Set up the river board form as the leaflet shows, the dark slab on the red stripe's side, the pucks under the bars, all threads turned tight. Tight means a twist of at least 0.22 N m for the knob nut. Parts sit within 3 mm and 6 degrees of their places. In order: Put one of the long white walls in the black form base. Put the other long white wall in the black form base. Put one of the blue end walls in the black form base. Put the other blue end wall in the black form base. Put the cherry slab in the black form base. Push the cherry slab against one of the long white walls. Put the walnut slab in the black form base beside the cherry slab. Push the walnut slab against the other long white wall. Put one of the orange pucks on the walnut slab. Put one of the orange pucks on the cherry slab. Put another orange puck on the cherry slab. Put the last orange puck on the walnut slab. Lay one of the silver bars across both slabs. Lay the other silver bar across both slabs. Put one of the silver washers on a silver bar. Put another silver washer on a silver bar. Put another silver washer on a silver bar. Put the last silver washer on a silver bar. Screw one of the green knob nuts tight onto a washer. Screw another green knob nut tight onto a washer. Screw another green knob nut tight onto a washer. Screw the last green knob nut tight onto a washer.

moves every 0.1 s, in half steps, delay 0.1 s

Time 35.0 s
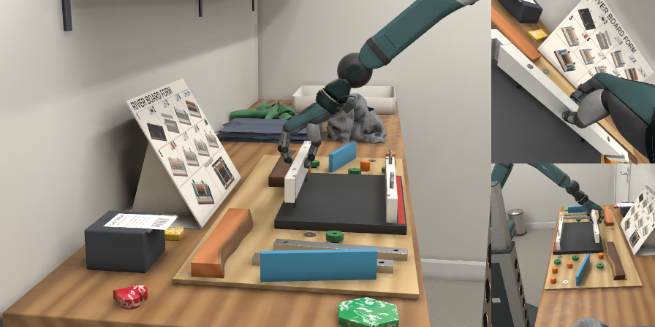C513 R530592633499600504401498517015t516532624i521562625m505562625e631490615

R500528500
R500520500
R500510500
R500502500
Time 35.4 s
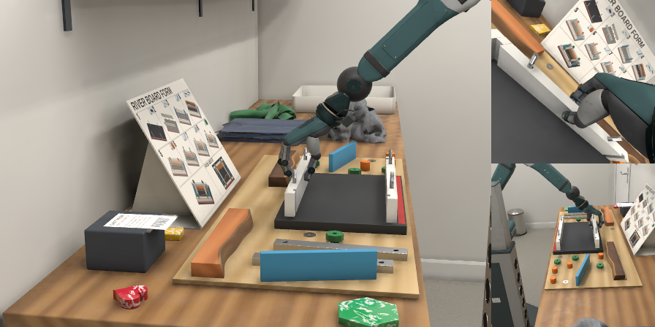C513 R530599633499600504401498517015t516532624i521562625m505562625e627492615

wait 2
R500502500t500509497i500495498m500496498
Rt500501500i500499500m500499500
Rt500498500i500502500m500502500
Rt500496500i500504500m500504500
Rt500491500i500510500m500511500
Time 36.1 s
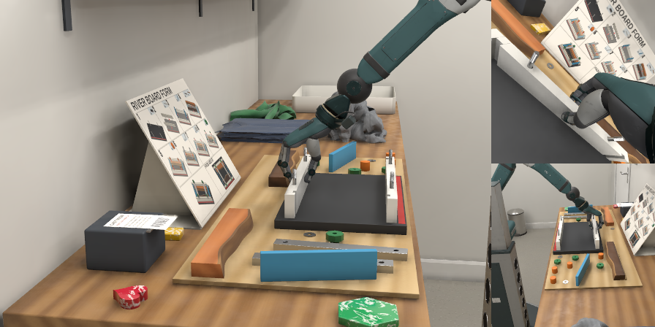C513 R530600634499600504401498517019t516530624i521563625m505563625e627492615

Rt500490500i500510500
Rt500493500i500506500
Rm500502500
R500486500i500500501
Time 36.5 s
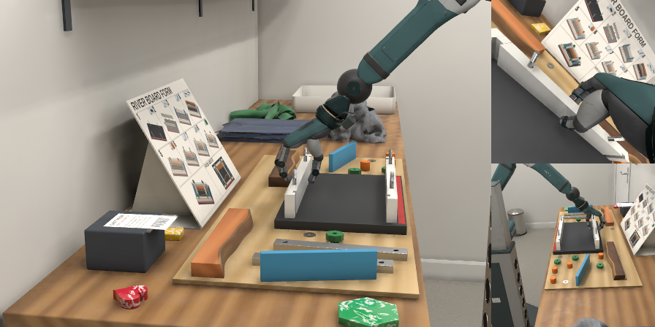C513 R530600634499600504401498517037t515521624i521573625m505573625e627492615

R500466500
R501440498
R500416496500498500500
R496404477504492501500
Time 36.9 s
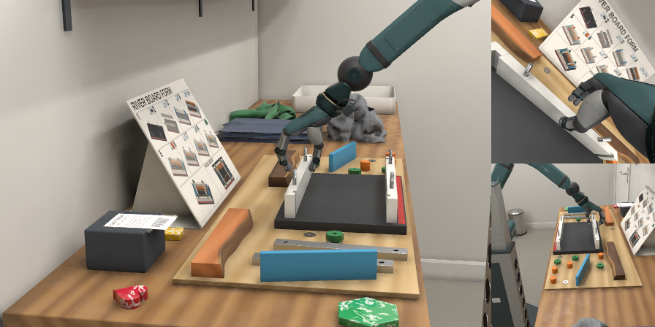C513 R530591633499600504401498517038t515520624i521573626m505573625e630490615

R491412450508480501500
R486436420513468501500
R480470396516460502500
R479492383518456505500
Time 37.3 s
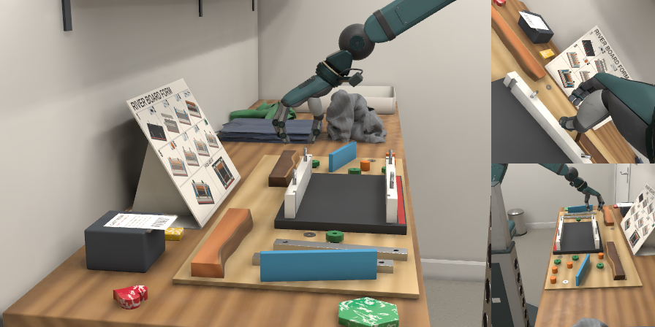C513 R528574621496599511400496499038t515520624i521573626m505573625e638486610

R481500377519454505500
R485502377519454507500
R492502375519454507500
R499502373517456506500
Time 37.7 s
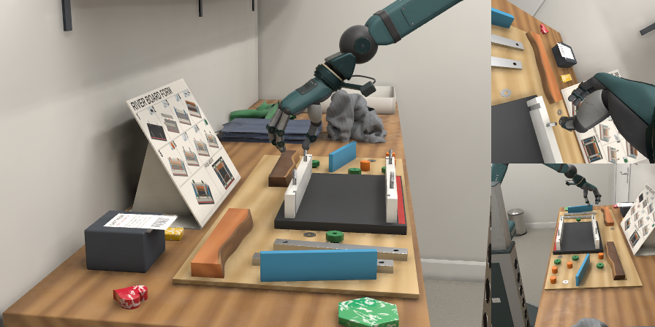C513 R524574596486597522407495464038t515520624i521573626m505573625e637486604

R508502372516456508500
R512502378515458510500
R514502385515460510500
R512506395514464509500
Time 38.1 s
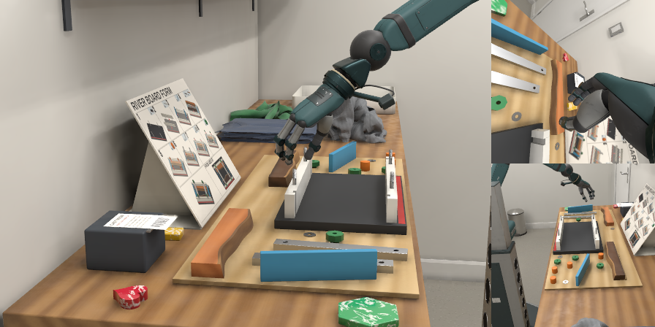C513 R525574572472592528423496436038t515520624i521573626m505573625e637487597

R510508405512468509500
R510516424509474505500
R508528445507482505500
R507528466503490503500
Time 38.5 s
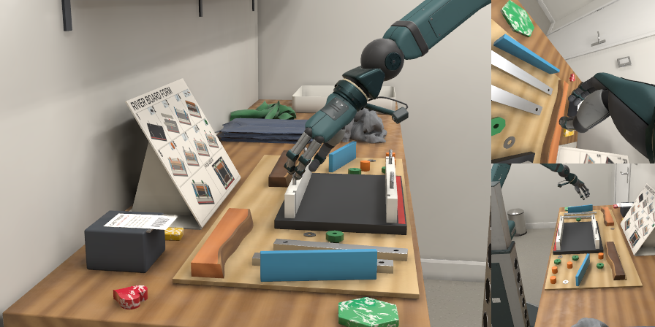C513 R526576554461588529439499421038t515520624i521573626m505573625e635488592

hold
hold
hold
B497500499
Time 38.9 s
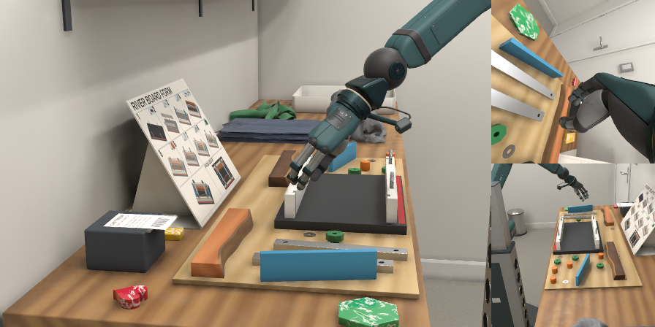C513 R527579551459587528441499419038t515520624i521573626m505573625e634489590

B486500499
B471500500
B457500501
B448500501
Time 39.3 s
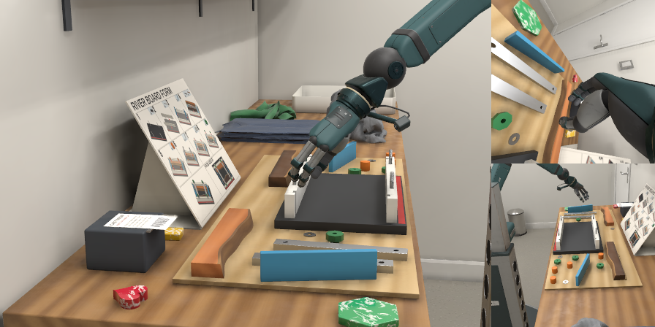C513 R528579560460587528441499419038t515520624i521573626m505573625e635489596

B443500501
B442500501
R500500500 B447500500
B456500500
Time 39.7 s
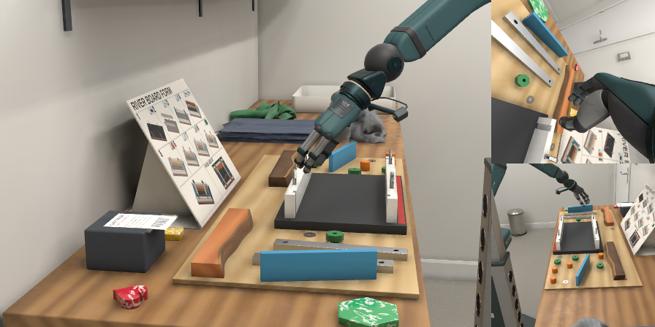C513 R533579584459587528441499419038t515520624i521573626m505573625e640489619

B468500500
B483500500
hold
hold
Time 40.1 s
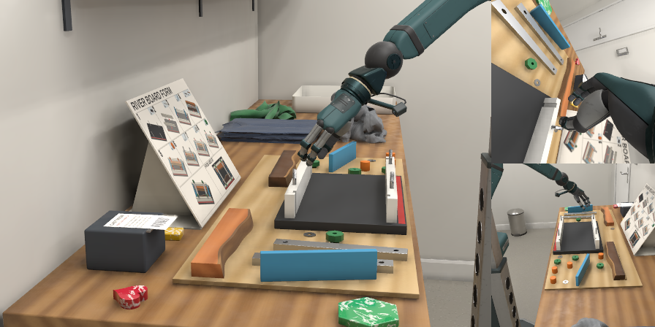C513 R535579595459587528441498419038t515520624i521573626m505573625e642489633

hold
hold
hold
hold
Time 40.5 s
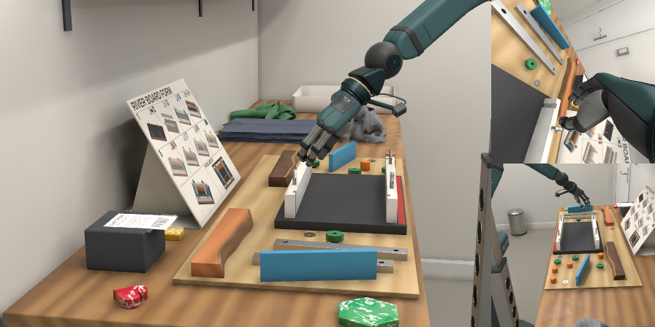C513 R535579595460587528441499419038t515520624i521573626m505573625e642489633

R500502478502494501500i500499500
R498506454505486504500t500508499i500493498m500497499
R497512424508478507500t500503501i500497500m500497500
R496514404510472508500t500509499i500493499m500497499
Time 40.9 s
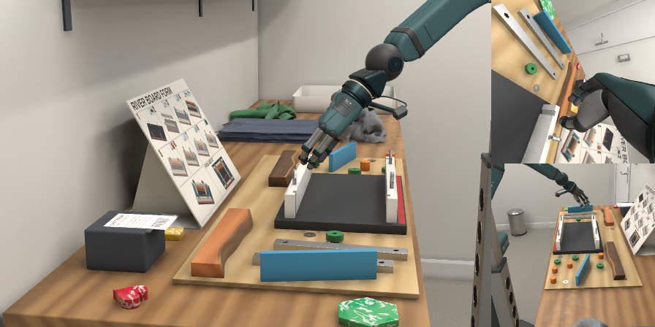C513 R534580588456586527447500415032t515523624i521569625m505572625e641490631

R495514389511470511500t500499501i500502501m500499501
R496516383510468512500
R496516381510468512500
R497516379510470512500
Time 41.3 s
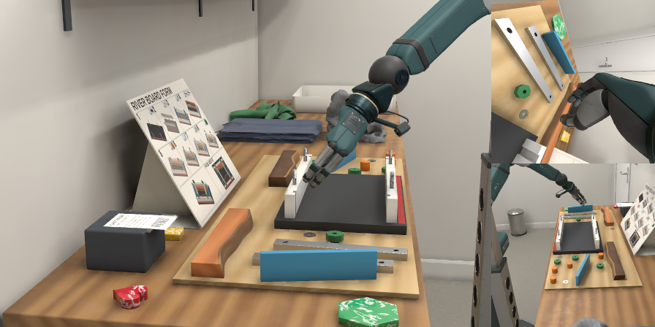C513 R532583565444580523467504406030t515525624i521569626m505570626e636496622

R496516381510470512500
R498516383510472514500
R499514390508474514500
R500514399506478511500
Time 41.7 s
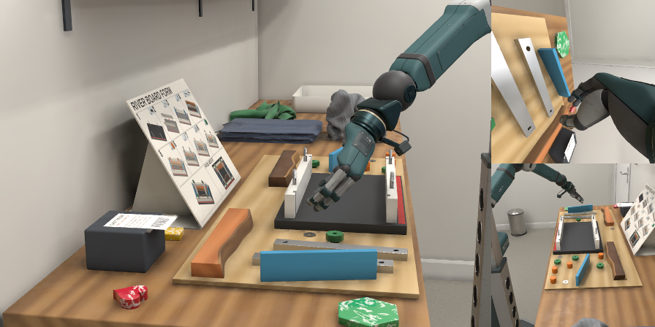C513 R531586540433572515488510401031t515524625i521570626m505570626e631505611

R499520414505482510500
R499526431505484508500
R501532453504490506500
R502534473500494504500
